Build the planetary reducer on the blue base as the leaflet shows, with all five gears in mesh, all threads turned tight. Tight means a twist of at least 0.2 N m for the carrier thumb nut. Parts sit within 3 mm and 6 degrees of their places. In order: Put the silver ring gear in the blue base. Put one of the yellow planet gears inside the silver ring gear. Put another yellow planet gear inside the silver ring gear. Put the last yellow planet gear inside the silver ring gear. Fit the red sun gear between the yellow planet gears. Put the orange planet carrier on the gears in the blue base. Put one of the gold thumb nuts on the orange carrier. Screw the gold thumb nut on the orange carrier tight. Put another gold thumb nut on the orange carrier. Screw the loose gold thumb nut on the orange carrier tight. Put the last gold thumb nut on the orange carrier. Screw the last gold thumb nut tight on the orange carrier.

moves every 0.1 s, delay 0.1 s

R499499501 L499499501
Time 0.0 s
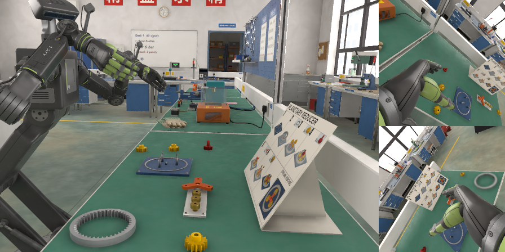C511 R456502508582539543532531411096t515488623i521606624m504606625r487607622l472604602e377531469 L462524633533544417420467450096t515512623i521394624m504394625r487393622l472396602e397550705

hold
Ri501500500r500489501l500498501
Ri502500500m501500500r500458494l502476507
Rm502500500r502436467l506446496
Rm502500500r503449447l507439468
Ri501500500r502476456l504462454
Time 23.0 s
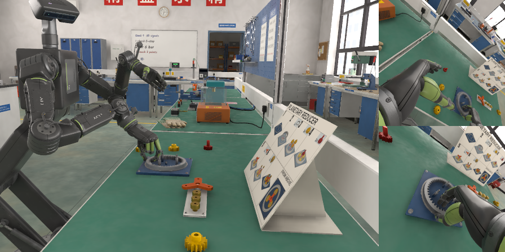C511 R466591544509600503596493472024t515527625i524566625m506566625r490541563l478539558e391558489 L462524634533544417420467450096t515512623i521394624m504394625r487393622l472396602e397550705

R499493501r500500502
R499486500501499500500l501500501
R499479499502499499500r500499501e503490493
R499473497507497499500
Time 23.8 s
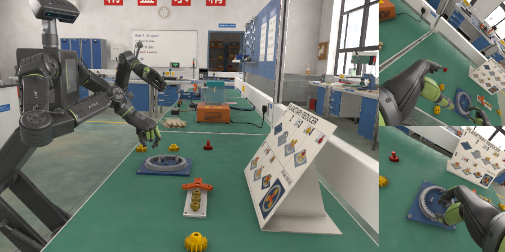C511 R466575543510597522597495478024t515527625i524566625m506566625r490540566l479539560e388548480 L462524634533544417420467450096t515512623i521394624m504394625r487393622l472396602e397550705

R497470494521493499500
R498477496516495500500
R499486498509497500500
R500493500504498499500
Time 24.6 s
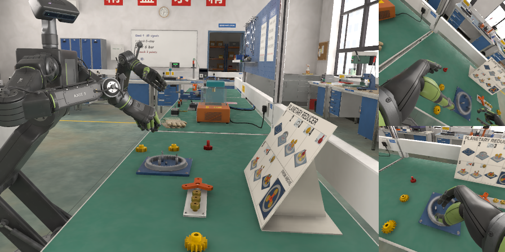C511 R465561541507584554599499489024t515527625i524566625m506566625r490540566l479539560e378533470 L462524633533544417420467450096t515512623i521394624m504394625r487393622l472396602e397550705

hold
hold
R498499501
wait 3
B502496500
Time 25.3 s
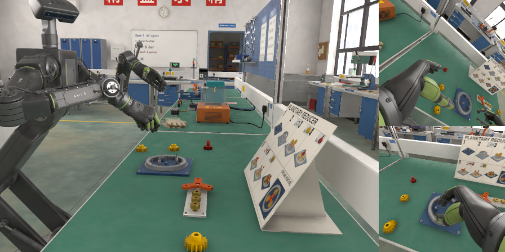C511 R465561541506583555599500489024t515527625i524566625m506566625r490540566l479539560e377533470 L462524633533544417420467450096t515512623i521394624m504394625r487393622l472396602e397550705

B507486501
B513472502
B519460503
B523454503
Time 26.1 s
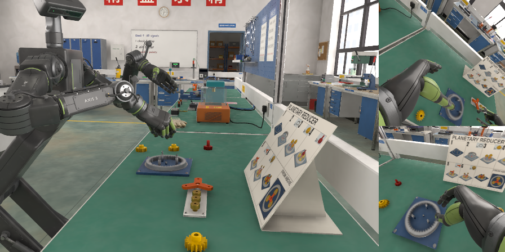C511 R482562515505583555600500490024t515527625i524566625m506566625r490540566l479539560e396533443 L479524608534545417421467449096t515512623i521394624m504394625r487393622l472396602e412550679

R495496506
hold
hold
hold
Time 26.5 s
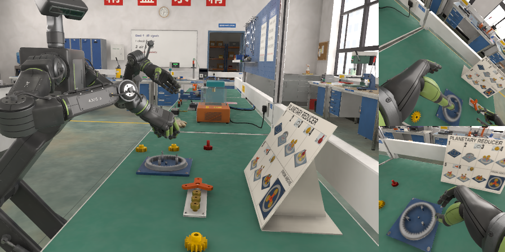C511 R482561515505584554600500490024t515527625i524566625m506566625r490540566l479539560e397533442 L478523608535544417421467449096t515512623i521394624m504394625r487393622l472396602e412550678

hold
hold
hold
hold
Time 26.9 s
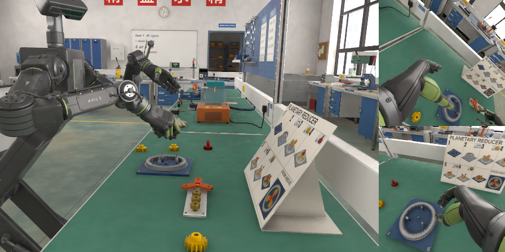C511 R483561514505584554600500490024t515527625i524566625m506566625r490540566l479539560e397533442 L479524607534544417421467449096t515512623i521394624m504394625r487393622l472396602e413550678

hold
R499499501 L498501507502501500500
L497502513505502499500
L494505524509504498500
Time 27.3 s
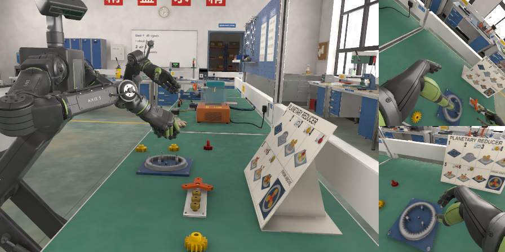C511 R483561514505584554600500490024t515527625i524566625m506566625r490540566l479539560e397533442 L479524608534545418420467449096t515512623i521394624m504394625r487393622l472396602e412549678

L491507532512505498500
L490508537514506498500
L490508539515507498500
L490508539516508498500
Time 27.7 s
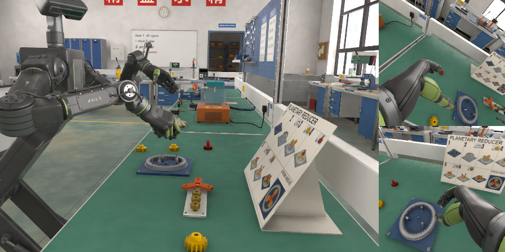C511 R483561515505584554600500490024t515527625i524566625m506566625r490540566l479539560e397533442 L475527620530558424416478450096t515512623i521394624m504394625r487393622l472396602e402546687

L490508538516509497500
L491509537515509497500
L491509535515509498500
L492507530513508498500
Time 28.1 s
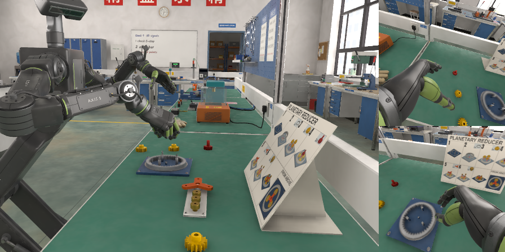C511 R483561515505584554600500490024t515527625i524566625m506566625r490540566l479539560e397533442 L471532638523574436410491458096t515512623i521394624m504394625r487393622l472396602e387539696

L494505525511506498500
L495503516508504499500
L497502509504503499500
L499501504
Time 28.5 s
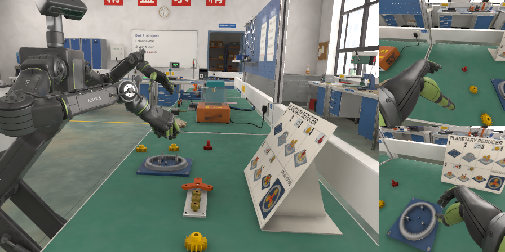C511 R483561515505584554600500490024t515527625i524566625m506566625r490540566l479539560e397533442 L468535649518583447406499466096t515512623i521394624m504394625r487393622l472396602e378533700

L499500501501500500500
hold
hold
hold
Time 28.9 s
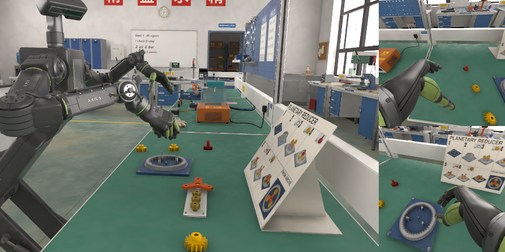C511 R483561515505584554600500490024t515527625i524566625m506566625r490540566l479539560e397533442 L467536650518584449405501467096t515512623i521394624m504394625r487393622l472396602e377533700

hold
hold
L499499500
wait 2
Rt500499500i500502501
Rt500491502i499512503m499492494
Rt500477501i497524502m499479476
Rt500467499i494530499m500478460
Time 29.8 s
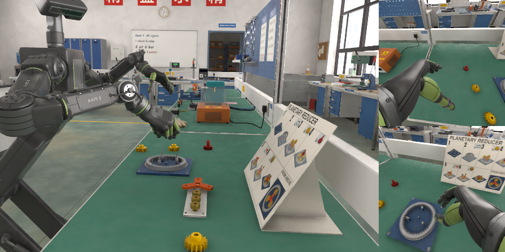C511 R483561515505584554600500490030t514522626i523574627m506561622r490540566l479539560e397533442 L467536650518584449405500467096t515512623i521394624m504394625r487393622l472396602e377533700

Rt501470497i495527496m501487460
Rt501481497i495517496m501498477
Ri497508498m500499491
Rm500500495
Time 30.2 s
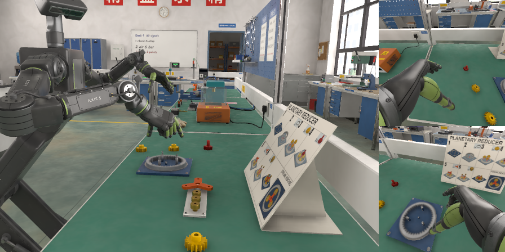C511 R483561515505584554600500490071t515489623i516606624m506543578r490540566l479539560e397533442 L467536650518584449405500467096t515512623i521394624m504394625r487393622l472396602e377533700

Ri499500500
R500500503500499500500t499511501i499489501
R501501509500498500500i499488501
R502504518500497500500t500514501i500487501
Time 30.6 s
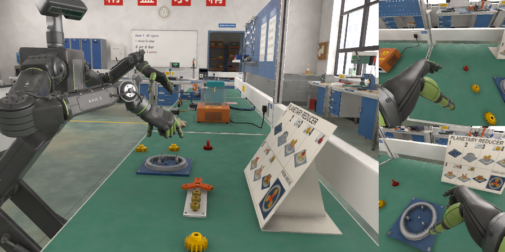C511 R483561516505584554600500491062t515494624i515599625m506543574r490540566l479539560e398533442 L467536650518584449405500467096t515512623i521394624m504394625r487393622l472396602e377533700

R504506528500495500500t500511500i500488500
R505508536500493500500t500512500i500488500
R506509539499492500500t500511500i500489500
R505509540499492500500t500511500i500488500
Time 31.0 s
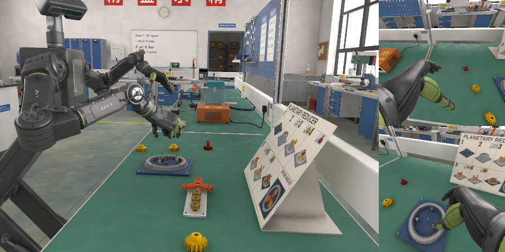C511 R484565529500584555600500500039t515509625i515583625m506543574r490540566l479539560e405544449 L467536650518584449405500467096t515512623i521394624m504394625r487393622l472396602e377533700

R505508541500492499500t500510500i500490500
R505509541500492499500t500509500i500495500
R505509541500492500500t500499500i500497500
R505509540500492500500t501507498i501489498m500501498r500501498l500500498
